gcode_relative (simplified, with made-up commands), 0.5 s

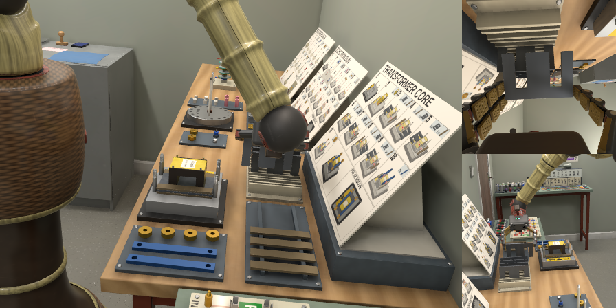R 591 -340 124, 39 81 -43, -90 43 0, 119. Base. Camera 113 -1156 498, 39 83 -41, 92 -39 9

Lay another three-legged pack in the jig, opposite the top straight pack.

G91 G1 X-60.5 Y45.2 Z-19.5 A-26.6 B12.0 C-3.1 S109.9
